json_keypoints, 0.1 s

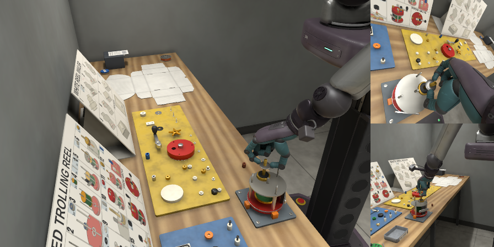R 353 222 115, 3 4 -100, 80 -60 0, 13, tips 17 26 107, 18 64 108, 7 44 67, -10 41 60, -21 40 54. Base. Camera 629 773 614, -11 -84 -53, -99 15 -3
{"arm": {"points": [349.5, 217.1, 235.0, 339.6, 231.8, 115.2, 365.8, 212.0, 115.1], "thumb": [16.7, 26.3, 106.7], "index": [18.0, 64.0, 107.7], "middle": [6.5, 44.4, 66.9], "ring": [-10.0, 41.0, 60.0], "little": [-21.4, 40.0, 54.5]}, "base": [0.0, 0.0, 0.000]}

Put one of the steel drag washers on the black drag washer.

{"arm": {"points": [349.4, 217.4, 210.5, 340.5, 231.2, 90.7, 364.5, 213.1, 90.6], "thumb": [16.4, 27.8, 105.8], "index": [18.5, 60.2, 106.4], "middle": [6.6, 44.4, 66.6], "ring": [-10.1, 41.0, 60.0], "little": [-21.0, 40.0, 54.6]}, "base": [0.0, -0.1, 0.000]}
